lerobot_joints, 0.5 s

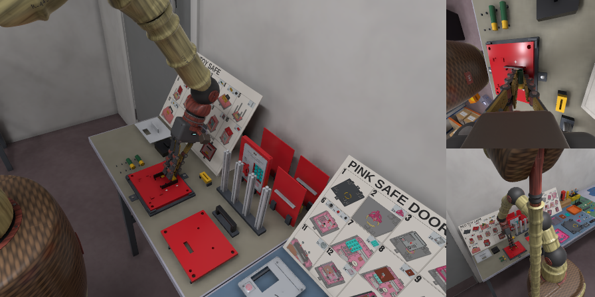R joints -7 33 29 85 2 58 -85, 512 64 844, -43 -2 -90, 90 -1 -43, 12. Torso joints 234. Base. Camera 207 -564 1514, 48 60 -63, 81 -58 7
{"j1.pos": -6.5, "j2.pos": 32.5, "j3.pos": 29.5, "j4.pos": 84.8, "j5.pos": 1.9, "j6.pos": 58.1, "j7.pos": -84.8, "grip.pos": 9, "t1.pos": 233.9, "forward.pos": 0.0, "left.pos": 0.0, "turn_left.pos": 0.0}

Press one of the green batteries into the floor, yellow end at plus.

{"j1.pos": -6.1, "j2.pos": 32.6, "j3.pos": 29.7, "j4.pos": 84.9, "j5.pos": 2.5, "j6.pos": 57.6, "j7.pos": -85.8, "grip.pos": 0, "t1.pos": 233.8, "forward.pos": 0.1, "left.pos": -0.1, "turn_left.pos": 0.0}
